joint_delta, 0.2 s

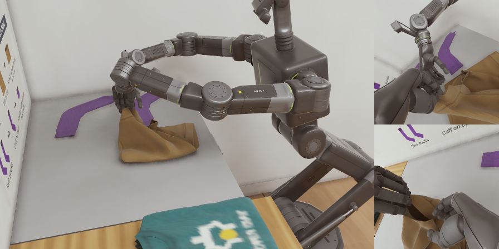R joints 91 51 -78 84 115 -54 54, 586 -147 934, -27 84 -47, 89 4 -45, 30, tips 15 24 124, 21 69 125, 4 70 125, -13 70 121, -28 72 109. L joints 102 -2 -67 36 105 -84 -55, 609 -70 978, 0 -3 -100, 6 100 -3, 0, tips 15 -53 119, 23 -57 125, 3 -55 125, -13 -52 121, -27 -53 109. Torso joints 191. Base. Camera 799 1396 1746, -22 -84 -50, -96 29 -5

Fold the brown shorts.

R500496499503496504506495t500503500i500499500m500498500r500499500l500497500 Lt506472481i496525488m501510495r500500500 B500500500
